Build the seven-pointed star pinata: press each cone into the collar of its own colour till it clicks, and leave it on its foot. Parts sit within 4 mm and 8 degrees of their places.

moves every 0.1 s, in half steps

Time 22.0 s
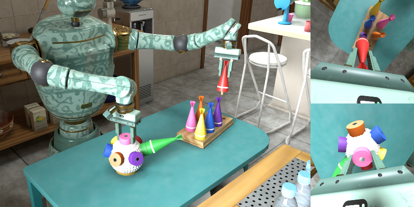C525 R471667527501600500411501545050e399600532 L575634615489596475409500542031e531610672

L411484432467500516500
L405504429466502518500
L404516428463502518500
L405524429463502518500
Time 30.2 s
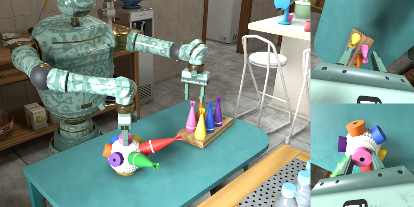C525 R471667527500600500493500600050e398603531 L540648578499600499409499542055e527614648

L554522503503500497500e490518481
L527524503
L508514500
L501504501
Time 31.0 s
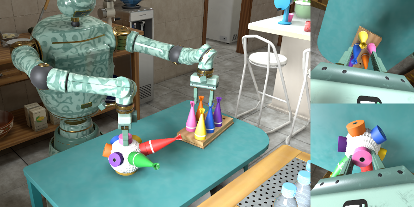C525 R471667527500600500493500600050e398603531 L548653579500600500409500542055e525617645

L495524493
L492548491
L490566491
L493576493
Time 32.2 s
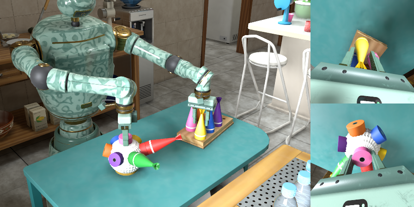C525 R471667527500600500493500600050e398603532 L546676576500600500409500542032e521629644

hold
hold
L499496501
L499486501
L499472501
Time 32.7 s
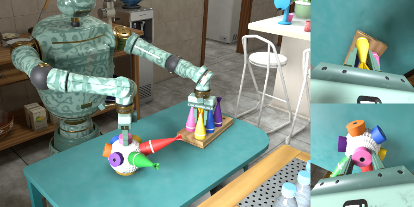C525 R471667527500600500493500600050e398603531 L546675576500600499409500542031e522629645

L496452499495500503500
L488438495486500506500
L477440493477502511500
L467452492471502514500
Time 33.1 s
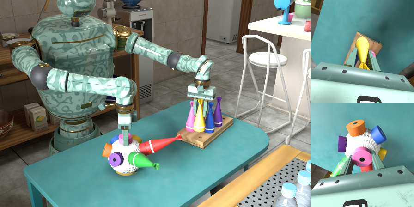C525 R471667527500600500493500600050e398603532 L544663575496599490409500542031e524625648

L461464492468500515500
L457472491467500516500e501528544
L454480489467502516500
L451484489467502516500
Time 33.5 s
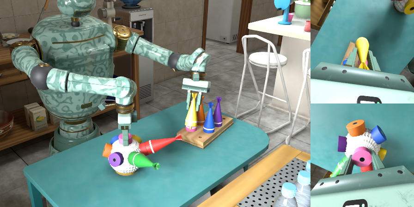C525 R471667527500600500493500600050e398603531 L535657573485593467409500542031e525630657

L451488489467502516500
L450492490467502516500
L448496489467502516500
L451498489467500516500
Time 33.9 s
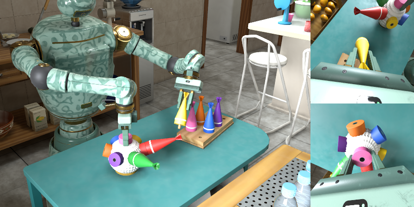C525 R471667527500600500493500600050e398603531 L525655571474580446410500543031e522638666

L451502489467500516500
L451504489467502516500
L453508487467502516500e457562524
L454510489467502516500e450564520
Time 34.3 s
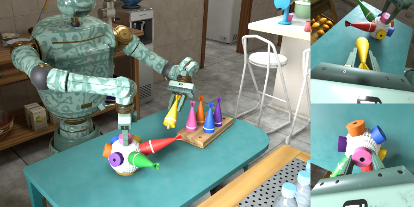C525 R471667527500600500493500600050e398603531 L515656568466561428410500543031e515650672

L451514489465502515500
L451518489468502515500
L450528487474500511500
L448536486479500508500
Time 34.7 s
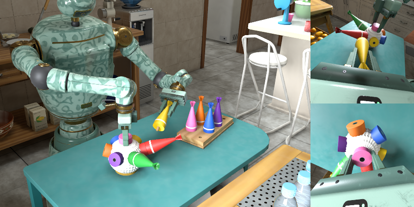C525 R471667527500600500493500600050e398603532 L505660566461540417410500543031e503663675

L458534490488500505500
L473524495
L486512498
hold
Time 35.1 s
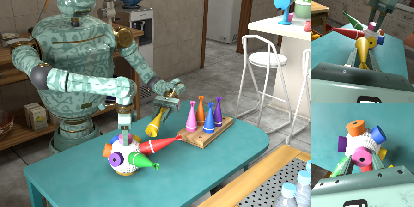C525 R471667527500600500493500600050e398603532 L499666564460534415410501543031e496668676

hold
hold
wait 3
R500506500 L492500503
R500510500 L481500507501502501500
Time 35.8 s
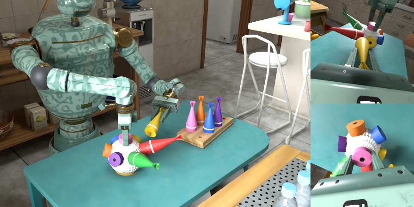C525 R471667527500600500493500600050e398603532 L497666565460534415410500543031e496668676

R500512500 L465504509
R500512500 L455506508503504500500e482512508
L456508504
L467506498
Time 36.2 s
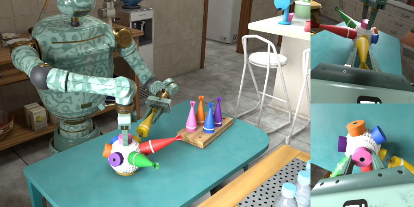C525 R470667527500600500493500600050e398603532 L489667566458536417411500545031e493670678

L480506493501502501500
L489506488
L495506485
L493506483
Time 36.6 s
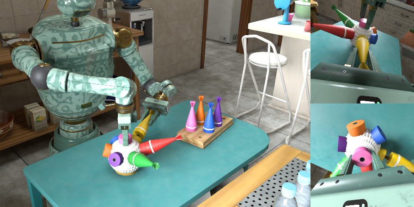C525 R470667527500600500493500600050e398603532 L486669564457536417411499546031e492671676

L492506482
L492508479
R501512501 L490510478
R503512503 L490510478
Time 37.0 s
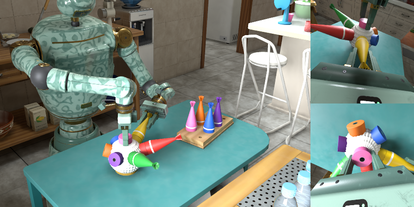C525 R470667527500600500493500600050e398603532 L485670560457536417411499545031e490672672

R503512505 L492508482
R505510510 L492508479
L490506481
L491504486
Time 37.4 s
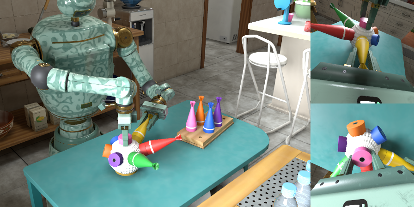C525 R470667527500600499493501600050e398603532 L485671559457536417411499545032e490672671

R503510508 L499498501
R502510504 L504492514
L505490515
L505490512
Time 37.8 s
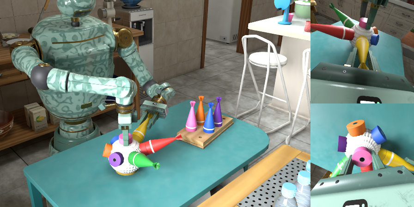C525 R471667527500600500492500600050e398603532 L485670560457537417411499545032e491671672

hold
hold
L502496504497500500524
hold
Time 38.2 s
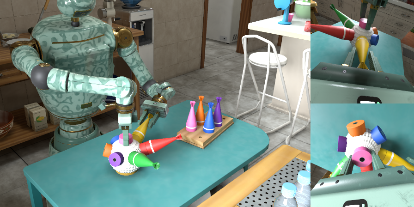C525 R471668527500600500492500600050e399603532 L485670561458536417411500545053e491671673

L500498503500500500500
hold
L501498501
R499502499 L505492507
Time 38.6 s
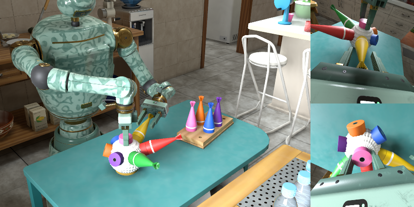C525 R471668528500600500493500600050e399603532 L486669562458536417411499545055e491671674

R499496499 L511482515503500500500e512492508
R499494499 L524464527510500495500e538476512
L536448535519500490500e564456512
L545452537528498487500
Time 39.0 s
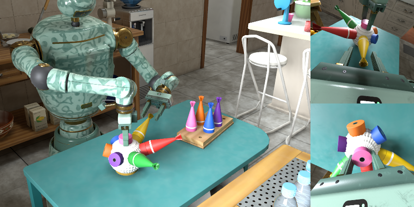C525 R471667527500600500493500600050e398603531 L492661567460546421411499545055e499666676

L550462534530498484500
R499490501 L553472531533500484500
R499488501500504500500 L556478531533500484500
R500488500500520500500 L558484531533498484500
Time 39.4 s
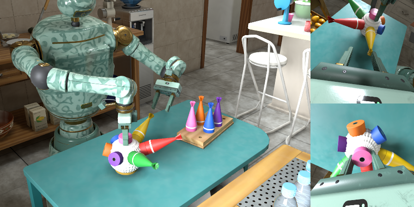C525 R471667527500600500496500600050e398603532 L503656574467568434410499544055e514651675

R500492500499540499500 L558486531533498484500
R499494501499564499500 L560486529534498482500
R499494501500582500500e499514499 L563488529534498482500
R499494501501590501500 L563490529533498484500
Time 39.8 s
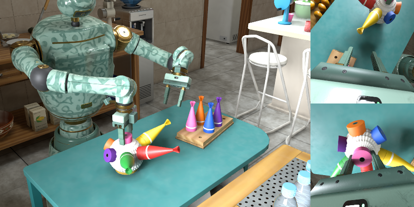C525 R471666527500600500545500589050e398605531 L516654579477585453410499543055e523637672

R500494503500588500500 L563494529533498484500
R500494503500572500500 L564494527533498484500
R499494501500552500500 L562494526533498484500
R499500501500528500500 L562494526534500482500
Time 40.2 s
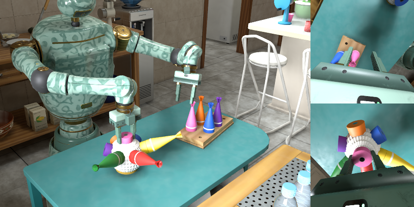C525 R471666527500600500582500558050e398607531 L530653585488596476409499542055e527626667

R499506501 L565496529534500482500
L577496531533498484500
L587496532529498486500
L591498527518500489500e499488475
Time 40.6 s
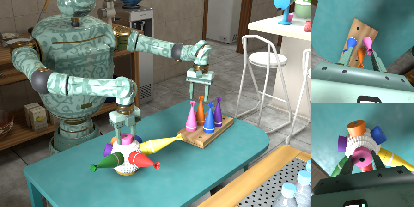C525 R471668527500600500582500557050e398607532 L547652591499600498409500542055e529618660

L585500525508500494500e496502480
L562502518
L539502510
L517500505
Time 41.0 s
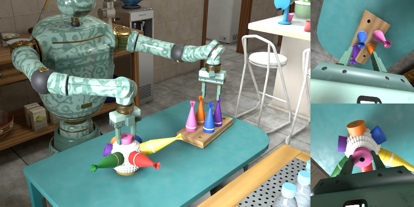C525 R471668527500600500582500557050e398607532 L559653594500600500409500542055e528618657

L504500501
hold
L497498500500500500500
L499498501
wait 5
R499496501 L497498500
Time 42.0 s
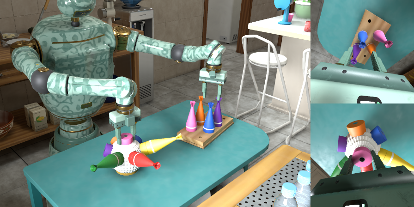C525 R471668527500600500582500557050e398607532 L559653594500600500409500542055e528618657

hold
hold
hold
L497508497
L495522493
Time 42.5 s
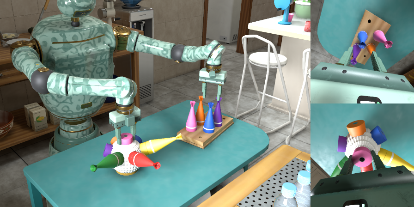C525 R471668527500600500582500557050e398607532 L559654594500600500409500542055e528619656

L492546491
L492566488
L494578489
L496576496500500500491
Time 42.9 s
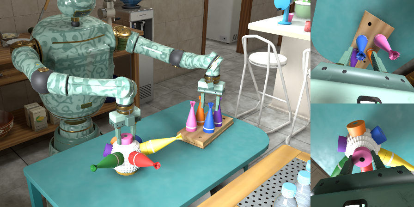C525 R471668527500600500582500557050e398607532 L558667591500600500409500542055e526626655

L499558501
L499534501
L497514500
hold
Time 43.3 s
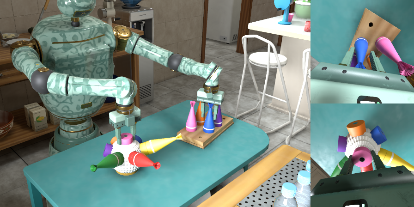C525 R471668527500600500582500557050e398607532 L558676591500600500409499542046e524630655

hold
L500498503499500499482
hold
hold
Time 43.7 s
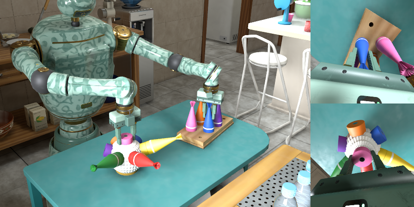C525 R471668527500600500582500557050e398607532 L558676591500600500409500542031e524630655

hold
L499496499
L499486499
L497470500
L491448498496500502500
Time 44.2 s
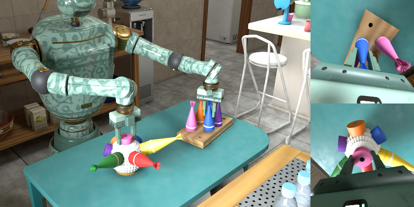C525 R471668527500600500582500557050e398607532 L557672591500600499409500542031e525629655

L480434493489500506500
L465438485479500511500
L452450479471500514500
L445466475467500516500
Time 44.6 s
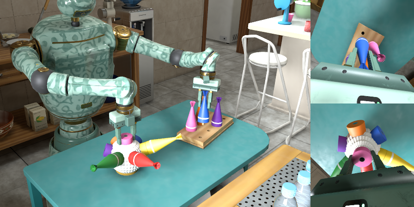C525 R471668527500600500582500557050e398607532 L550660587493598483409500541031e527626660

L443476474464502516500
L443482474464502516500e492534533
L443486474464500516500e488540529
L442490472466500518500
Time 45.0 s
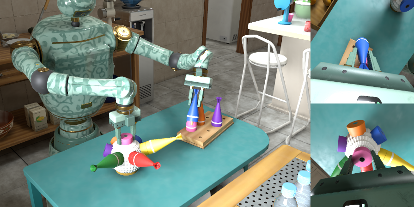C525 R471668527500600500582500557050e398607532 L538656581481589459409500542031e525632667

L442492472466502518500
L442496475465502515500
L442498475465500515500
L442500475464502516500
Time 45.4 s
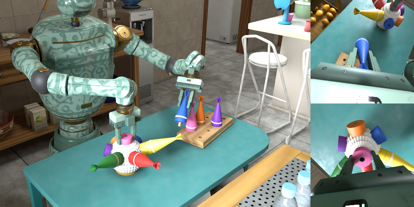C525 R471668527500600500582500557050e398607532 L526656576472573438409500542031e521641673

L442502475464502516500e460562515
L443506476464500516500
L443508476467500516500
L443512476467502516500
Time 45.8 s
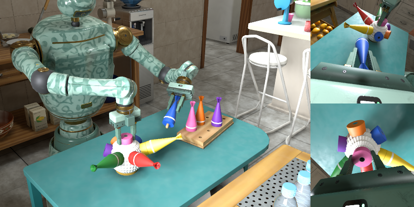C525 R471668527500600500582500557050e398607532 L514657570464552422409500542031e512654676

L441518477465502515500
L435530477472500513500
L434538478481500510500e426558493
L448536483490500505500
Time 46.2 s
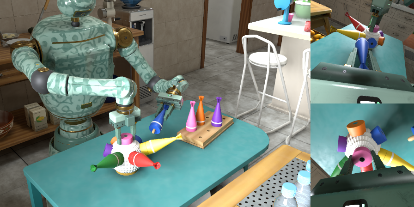C525 R471668527500600500582500557050e398607532 L501664566460533415409500542031e497667676

L468526491
L487512497
hold
L499500501
hold
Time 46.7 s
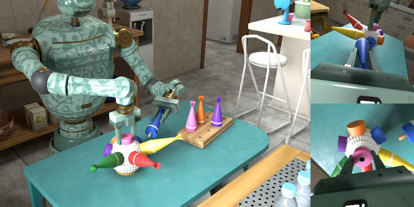C525 R471668527500600500582500557050e398607532 L499667565460533414409500542031e493670675

hold
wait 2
R499502501 L492498503
R499506501 L482500505499502499500
R499508501 L465502509499504501500
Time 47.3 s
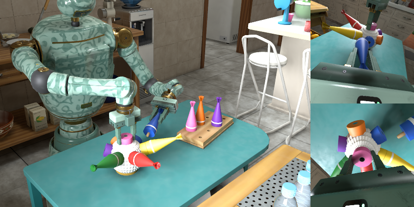C525 R471668527500600500582500557050e398607532 L496667566460533415410500543031e492670676

L454504507
L456504504501504501500
L467504498500504500500
L481504494
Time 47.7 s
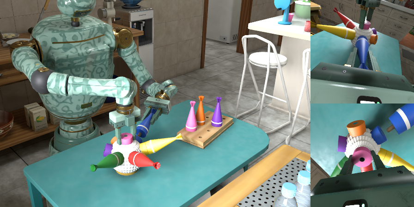C525 R471668527500600500582500557050e398608532 L488668566457533416411499545031e489672677

L489506488
L494506486
L493504483
L492504482
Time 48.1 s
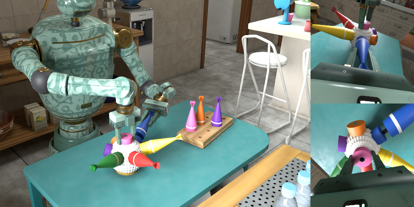C525 R471668527500600500582500557050e398608532 L486669563457533416411499545032e488673675

L490506481
L492506482
L495504488
hold
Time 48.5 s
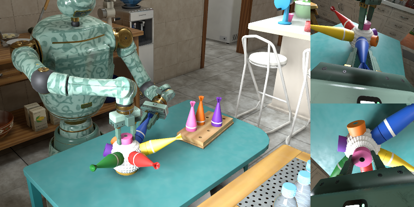C525 R471668527500600500582500557050e398608532 L485670560457533416411499545032e487673672

hold
R502508507 L494506486e488506487
R503508508 L489508479
R503508511 L489508479
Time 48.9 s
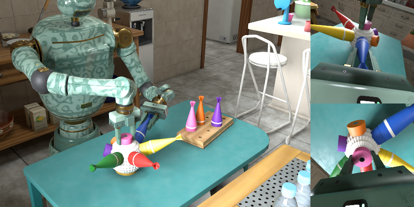C525 R471668527500600499582500557050e398608532 L485670559458533415410500544032e486674671

L489506485
R503508508 L496500502
R500508506 L502494515
L504492517
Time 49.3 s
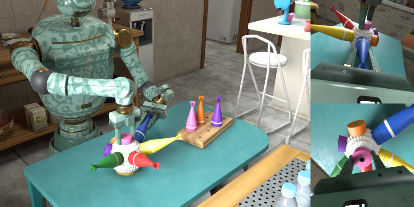C525 R471668527500600500581500558050e398607531 L485670560458533416411499545032e486674672

hold
hold
R498506496
hold
L500496506500500500524
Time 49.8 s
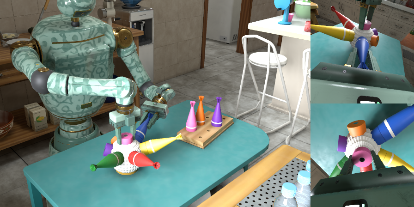C525 R471668528500600500581500558050e398607532 L485670561458533416411499545031e487674672

L500496506
hold
L501500501
L501498501
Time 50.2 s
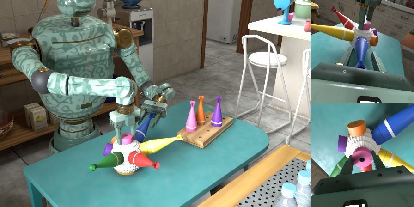C525 R471668528500600500582500557050e398608532 L486670562458533416411499545055e487673673

R499500499 L505492507
R499492499 L509480516503500500500
L522464530511500494500
L532450542519498490500e565458517
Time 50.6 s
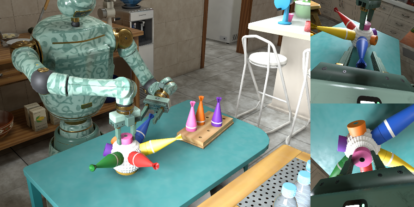C525 R471668527500600500582500557050e398607531 L489664566459539417410499544055e492671676

R499492501 L540454546528498487500e577446515
L544464544532500485500e581434511
R500488500 L546474541533500484500e578428508
R499486501500504500500 L546478541534498482500e570426506
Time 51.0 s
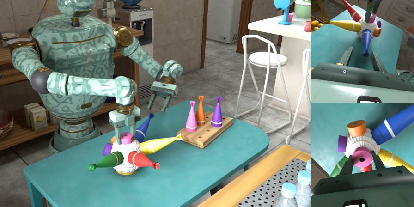C525 R471667527500600500582500557050e398607531 L499657575465561429410499544055e508658678

R500488503500520500500 L548482543534498482500e562428502
R499492501499538499500 L549486544535500485500e554428500
R499494501500562500500 L552488544535500485500e545430497
R499494501500582500500 L552488544534500482500e538434496
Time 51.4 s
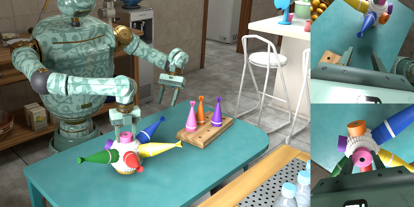C525 R471666527500600500597500524050e398608531 L509654584474580447410499543055e520643679

R499494501500592500500 L552490544534498482500e532438494
R500494500500588500500 L555492544534498482500e526444491
R499494501500572500500 L555492544536498484500
R500496503500552500500 L555494544535500485500
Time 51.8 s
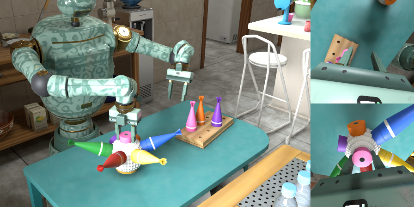C525 R471666527500600500594500466050e398610532 L521653593485594469409499542055e526630677

R499500501500528500500 L556494545533500484500
R499504501 L558496546534500482500
L565496550533498484500
L575496554530498484500
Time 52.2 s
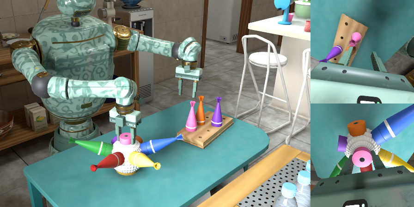C525 R471668527500600500591500459050e398612532 L535653602496600493409500542055e529621676

R499490501 L580496555521498489500
L575498551510500495500
L557500538e498506514
L535502523501500499500
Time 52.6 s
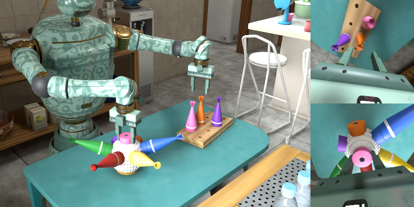C525 R471667527500600500591500459050e398611532 L549653611499600500409500542055e529619678

L516500512
hold
hold
hold
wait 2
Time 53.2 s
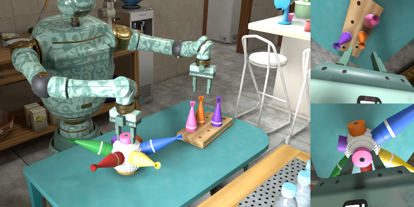C525 R471667527500600500591500459050e398611532 L551653612500600500409500542055e529619679

hold
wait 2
L497510497
L497524495
L495546490
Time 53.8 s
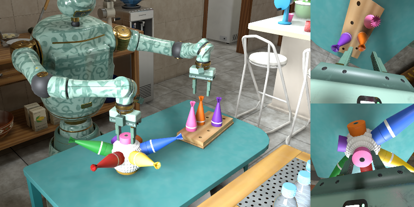C525 R471667527500600500591500459050e398611532 L550657611500600500409500542055e529620678

L494566489
L495576490
L498574496499500499491
L497556500
